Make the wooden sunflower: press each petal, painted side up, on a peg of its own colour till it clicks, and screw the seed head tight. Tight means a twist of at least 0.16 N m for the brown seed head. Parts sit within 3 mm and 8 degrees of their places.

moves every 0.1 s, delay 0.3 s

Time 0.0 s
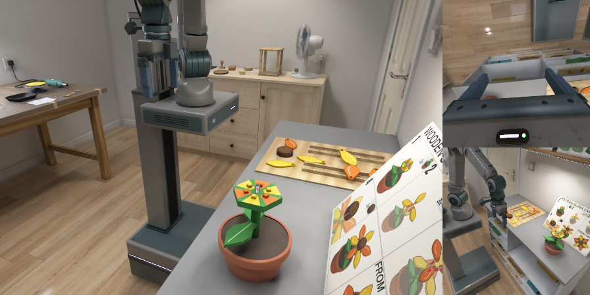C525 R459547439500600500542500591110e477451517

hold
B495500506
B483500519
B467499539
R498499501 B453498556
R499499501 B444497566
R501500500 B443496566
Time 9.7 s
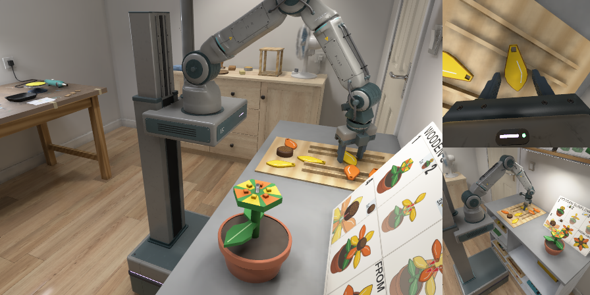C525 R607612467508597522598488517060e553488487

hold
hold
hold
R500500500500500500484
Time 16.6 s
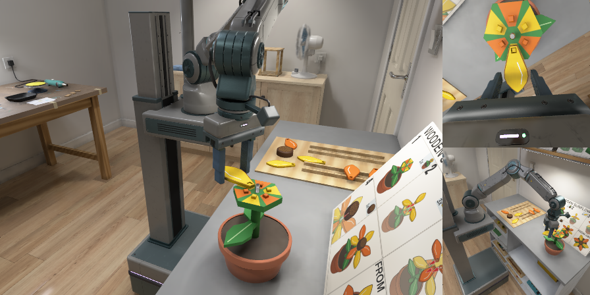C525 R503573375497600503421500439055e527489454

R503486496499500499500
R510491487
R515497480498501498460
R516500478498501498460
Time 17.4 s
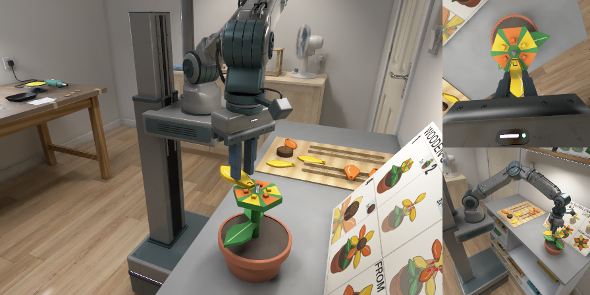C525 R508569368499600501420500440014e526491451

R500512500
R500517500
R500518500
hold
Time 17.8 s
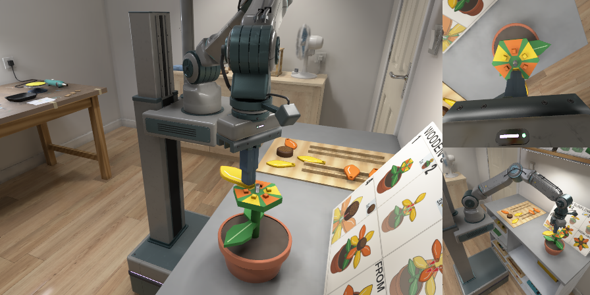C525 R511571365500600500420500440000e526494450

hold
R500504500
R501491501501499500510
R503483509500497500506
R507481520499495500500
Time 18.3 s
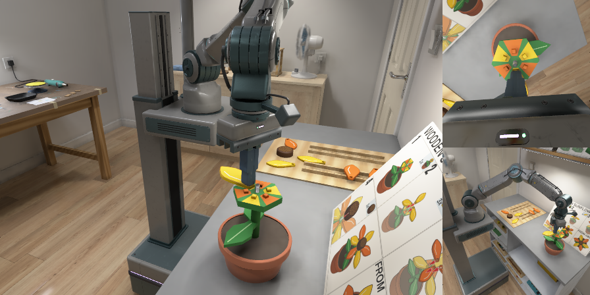C525 R510571365500600499420500440000e526494449

R512495533500493500505
R516510541500491500514
R518517547500489500500
R518518549500489500506
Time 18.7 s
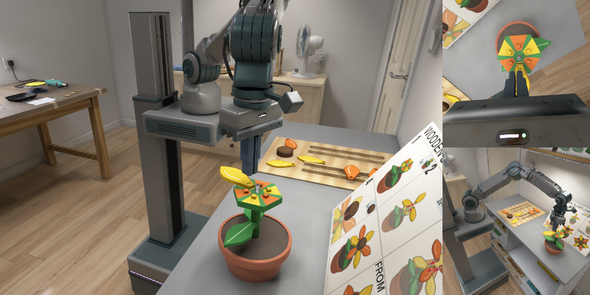C525 R512566369500600500422500437002e527489454

R518518548501489500500
R518518548501490500506
R518517548500490500500
R518517548500490500506
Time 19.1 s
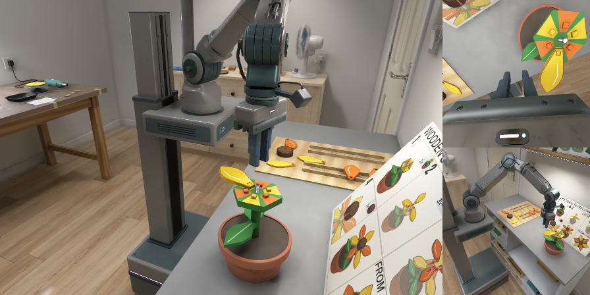C525 R519572387500600499432500427022e533480468

R518518548500489500500e506489530
R518518548500489501507e505490529
R518517548500490501500e502490527
R518517548501490500506e500490525
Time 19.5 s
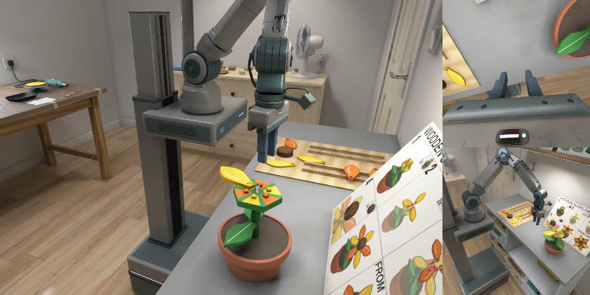C525 R526579407500600500444500417034e535473481

R517518548501490500500
R518518548500490500506
R517518548500490500500
R518518547500489500507
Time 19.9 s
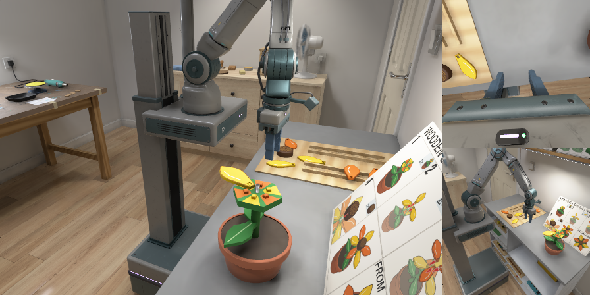C525 R533586427500600500457500410047e536469492

R517519547501489500500
R517519545501490500500
R513520535500491499500
R508519523500493499500
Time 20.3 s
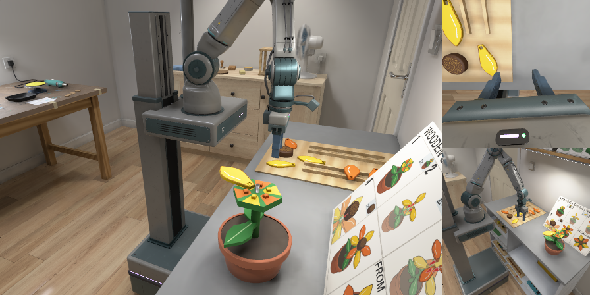C525 R541594446500600500471499404060e536466501

R504513511500496500500
R501505504500499500503
hold
R499499499501500500500
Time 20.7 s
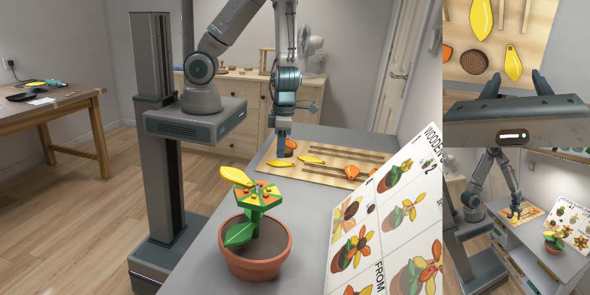C525 R546602461500600500484500401060e538467504

R500500499
R501500500500500500500
R500500500
hold
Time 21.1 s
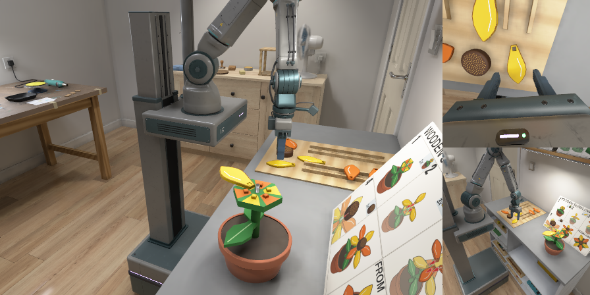C525 R546603462500600500485500401063e539468504

hold
R500511500500499500497
R499522501
R500525501500499500500
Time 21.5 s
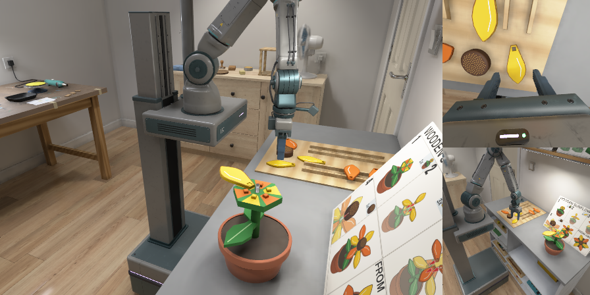C525 R546603462500600500485500401063e539468504

R500519500
R500511500
R500505500500500500472
R500500500
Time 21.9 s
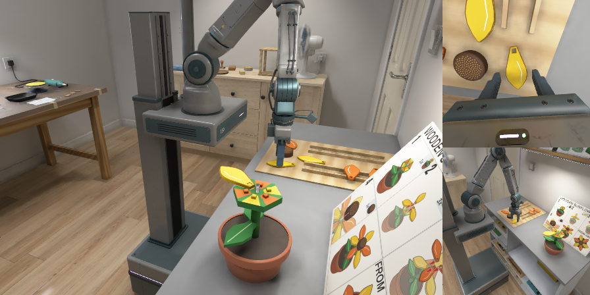C525 R546610462500600500486500401060e542471499

hold
hold
R498482496500497500490
R496466489500494500500
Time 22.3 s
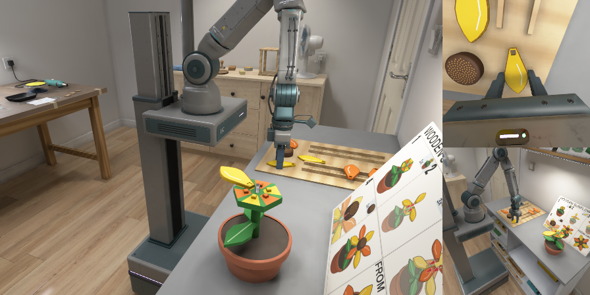C525 R546613462500600500486500401045e543473496

R491460475500490500500
R487465461500488500500
R485468453500486500500
R484469452499485500500
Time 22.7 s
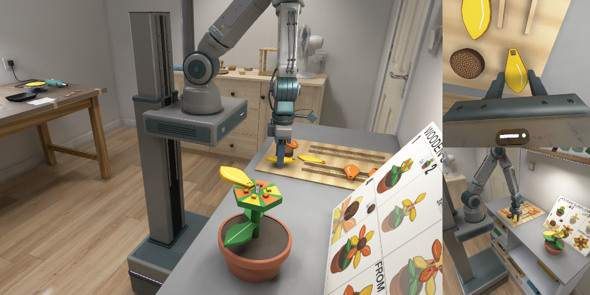C525 R546606460500600500490500400044e540469500

R484469453499485501500
R485468452499486501500
R485468452499486500500
R484469453499486500500
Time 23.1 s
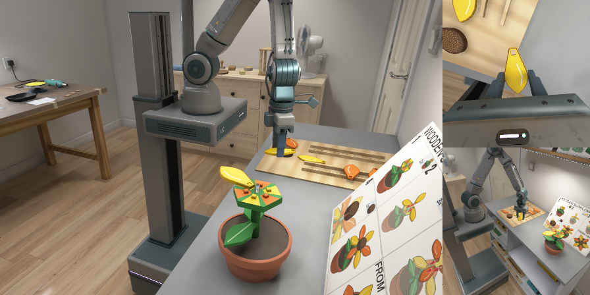C525 R540592443500600500509500400044e532464497

R484469453499485500500
R485469453499485501500
R485468453499486501500
R485469453500486500500
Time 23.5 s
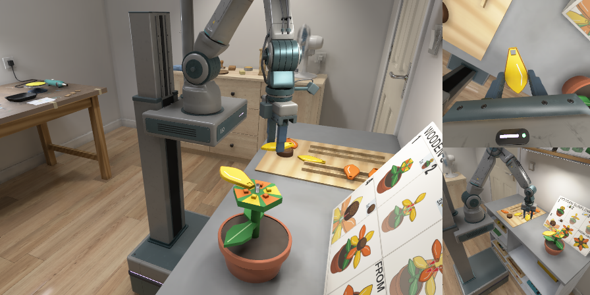C525 R533579424500600499530499404044e526463491

R485469453500485500500
R484469453499485500500
R485471452499485500500
R484474450499485500500
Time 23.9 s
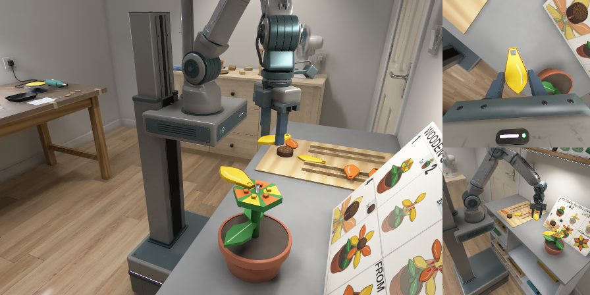C525 R527566404499600498549499413044e523465482

R483483448499484501500
R482492446499484501500
R482505446499484500500
R482516447499484500500
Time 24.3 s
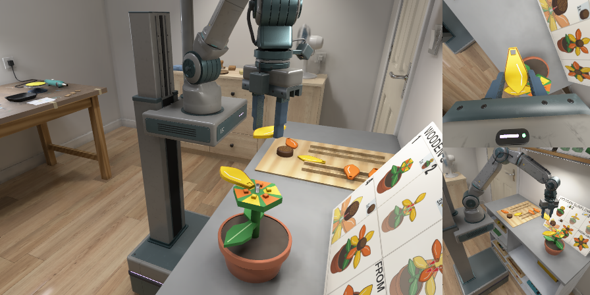C525 R521554384499600498567499426044e519470470

R483525450499484500500
R485529454499485500500
R488529462499488500500
R491524472499490500500
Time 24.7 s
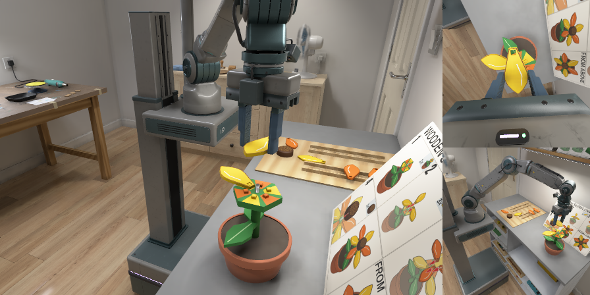C525 R513555362499600498582500443044e513483451

R496514485
R499505495499498500500
hold
hold
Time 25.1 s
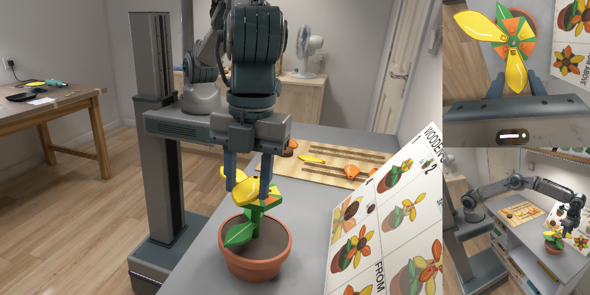C525 R508566346499600497591500459044e506502436

hold
R501505500500501500500
R501510500500502500500
R501511500
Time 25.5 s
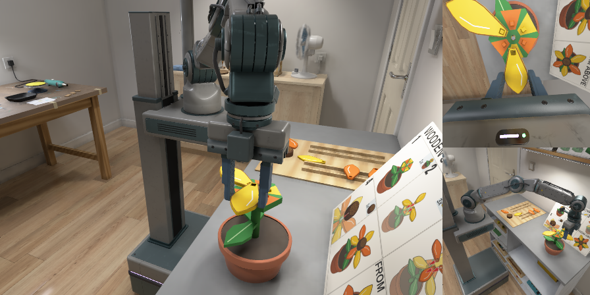C525 R508568345499600496592500461044e506503435

R500507500
R500505500
R500505500
R500505500
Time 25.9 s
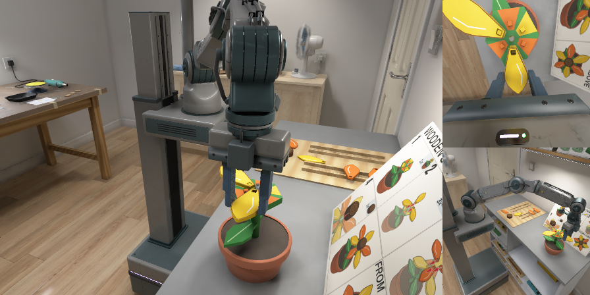C525 R508571345499600496591500459044e506504435

R500504500
R500503500
hold
hold
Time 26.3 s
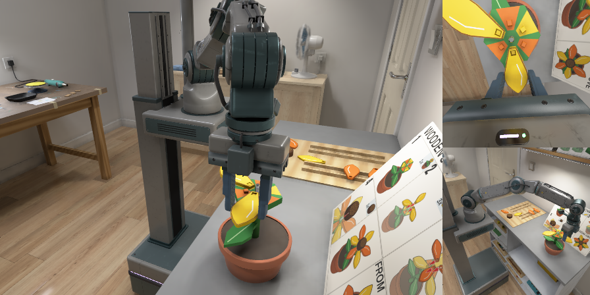C525 R508573345498600496591500459045e506505435

R500503500500500500510
hold
hold
hold
R500495500
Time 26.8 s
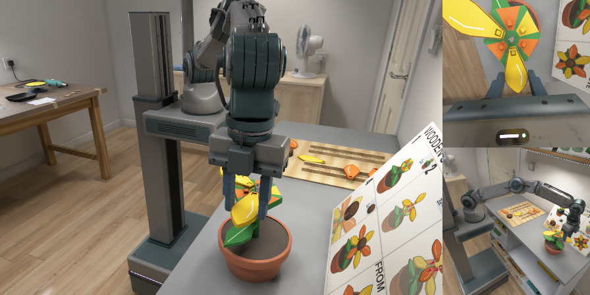C525 R508573345498600496591500459054e506505434

R500488500
R502486505
R506491514502499499500
R509497521503499499460
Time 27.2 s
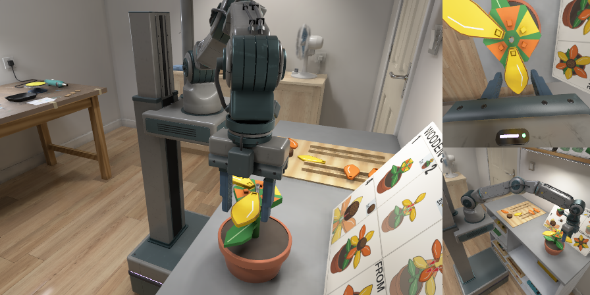C525 R508573345498600496591500460054e506505435

R509500523503499499460
R508501518502499499460
R505504510501499499484
R502508503
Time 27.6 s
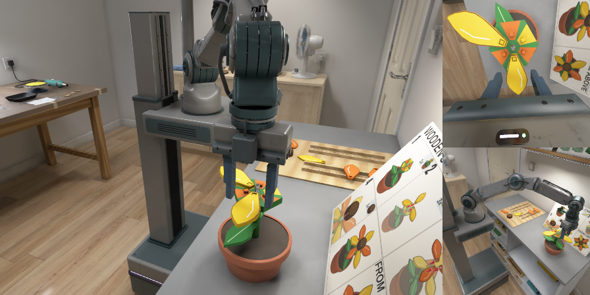C525 R510570350499600498592500460046e508499438

R500512501
R500513501
R500516501
R500518501
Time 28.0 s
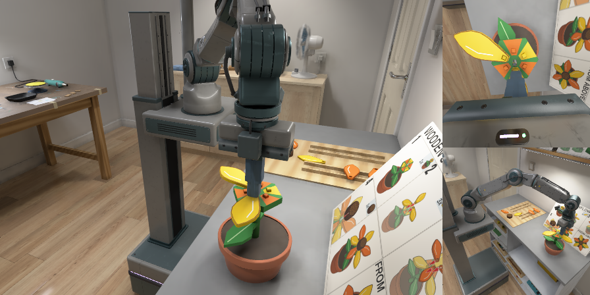C525 R512571354500600500592500461000e510495441

hold
hold
R500504501
R501491502501500500510e503497503
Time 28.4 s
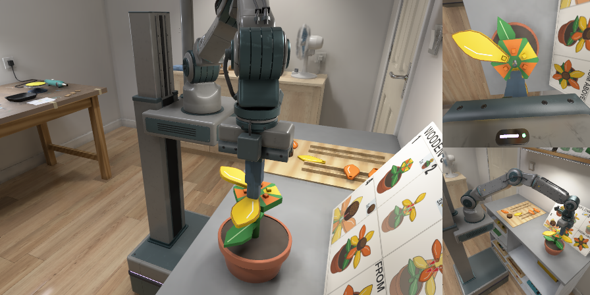C525 R512571354500600499592499461000e510495441

R505480509501496500509
R511474518500491500513
R519483529500486500500
R525495538500483500526
R529501544500481500500
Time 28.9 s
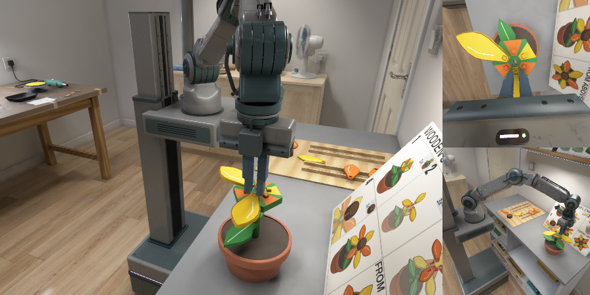C525 R513568356500600500593500463010e511494442

R529503545500481500509
R527505543500481501500
R527507543500481500504
R528510543500481500500
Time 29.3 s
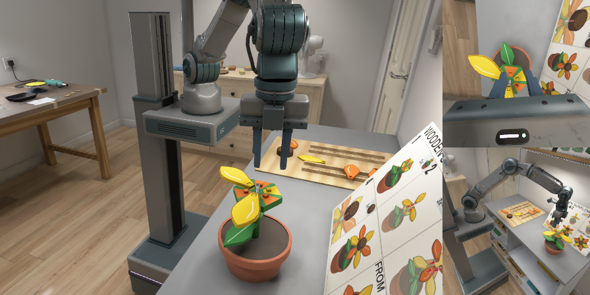C525 R522564370500600500599500485036e516481454

R527512543500481500500
R527514542500481500500
R527515542500481500500
R527517542500481500500
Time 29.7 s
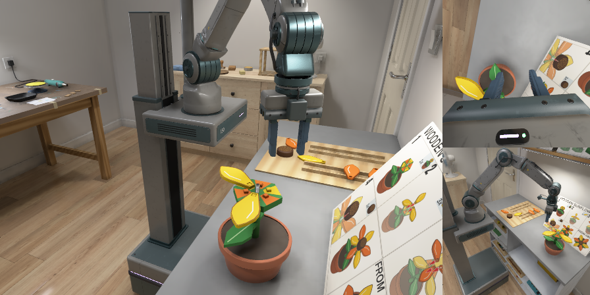C525 R533567388500600500599500513049e518471467

R527518542501481500500
R526517541500481500500
R526517541500481500500
R527517542500481500500
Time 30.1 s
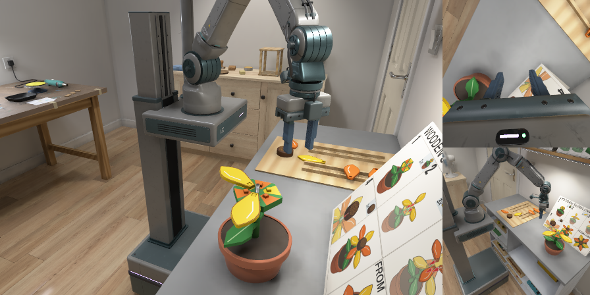C525 R545574406500600500592500539049e520467476

R527517542500481500500
R526518542500481500500
R526518542500481500500
R526518541500482500500
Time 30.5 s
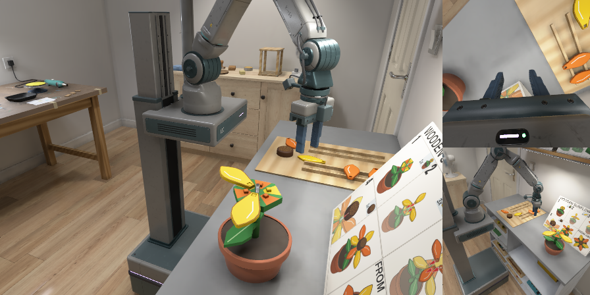C525 R555581423500600500578500563049e523465482

R527517541501482500500
R527517542501481500500
R526518542500481500500
R525519541500481500500
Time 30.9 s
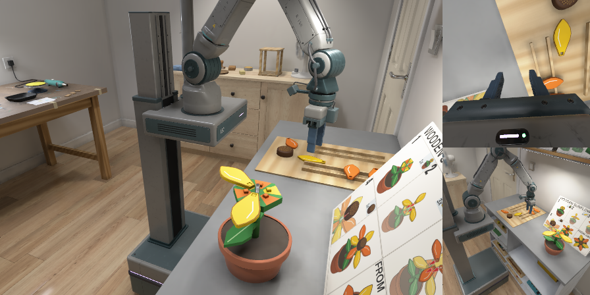C525 R566588440500600500558500581049e527465486

R524519538500481500500
R519519529500484499500
R512519518500484499500
R505512508500470500500
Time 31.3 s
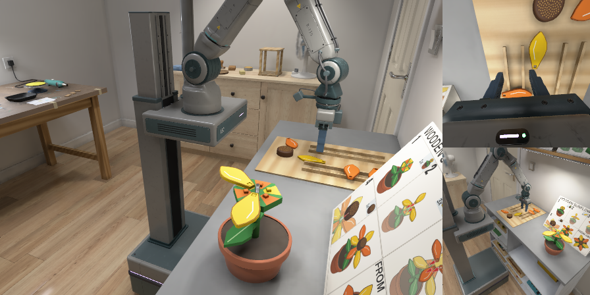C525 R577596457500600500534500594049e534468490

R502504502500453500500
R500499499500444499500e492500484
R499499499500442499500
R500500500500442500500
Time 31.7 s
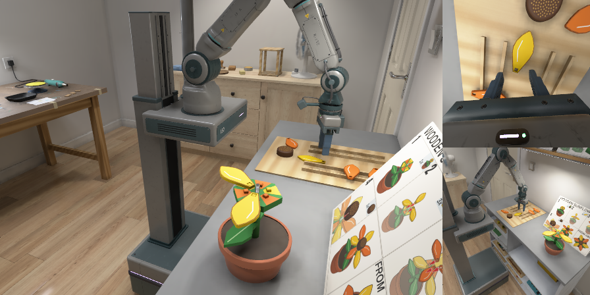C525 R583603466500600500504500600049e539472490

R500500500500442500500
R500500499499442499500
R499500499499442499500
R500499500500442500500
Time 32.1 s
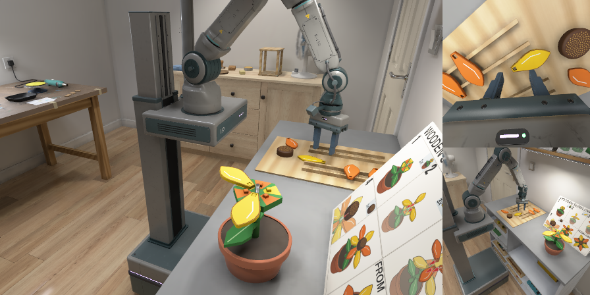C525 R583603466500600500430500571049e535472483

R500499499500442500500
R500500499500442500500
R499500500500442500500
R501500500500442499500
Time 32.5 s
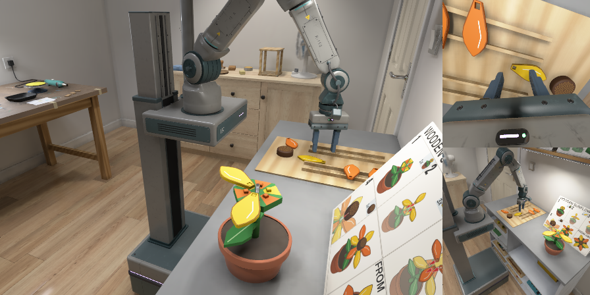C525 R583603466500600500400500496049e531473475

R500500500500446499500
R500500500499465500500
hold
R501500501500498500500
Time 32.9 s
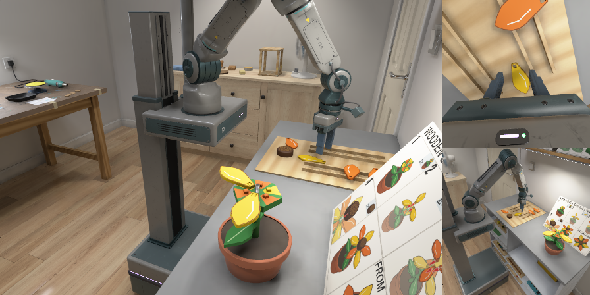C525 R583603466500600500436500423049e526476466

R500500500
hold
R500501500500501500484
R502509501500502500500
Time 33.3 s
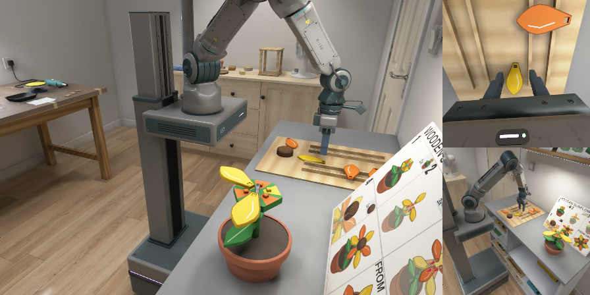C525 R583603466500600500463500407049e525478464

R504518501500503500493
R504520501500503500500
R502517500
R501514500
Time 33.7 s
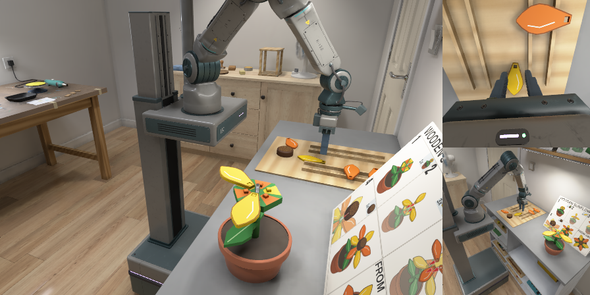C525 R583604466500600500462500408033e526478463

R500513500
R500508500
R500503500
hold
